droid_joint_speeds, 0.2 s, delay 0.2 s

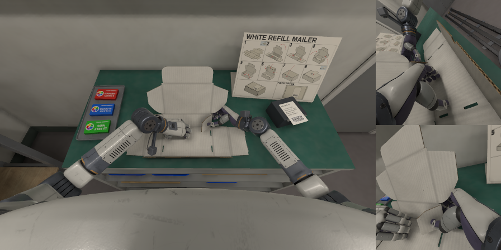R joints 7 30 -26 88 85 -33 7, 516 -97 849, -4 85 -53, 100 5 0, 30, tips 14 21 124, 21 69 126, 4 64 126, -12 65 122, -28 66 109. L joints 17 27 -44 103 47 -62 -47, 440 49 820, 21 4 -98, -9 100 2, 66, tips 15 -6 125, 21 -87 125, 4 -88 126, -13 -88 121, -28 -90 109. Torso joints 790. Base. Head 0 60. Camera 114 0 1485, 50 0 -86, 0 -100 0

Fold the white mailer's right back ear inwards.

[-0.02, 0.00, -0.02, 0.05, -0.06, 0.03, 0.06, 0.81, -0.001, 0.010, -0.002, 0.000, -0.011, 0.000, 0.000, -0.006, 0.000, 0.000, -0.007, 0.000, 0.000, -0.006, 0.000, 0.00, 0.00, 0.00, 0.00, 0.00, 0.00, 0.00, 0.26, 0.000, 0.000, 0.000, 0.000, 0.000, 0.000, 0.000, 0.000, 0.000, 0.000, 0.000, 0.000, 0.000, 0.000, 0.000, 0.000, 0.000, 0.000, 0.00, 0.00, 0.00]
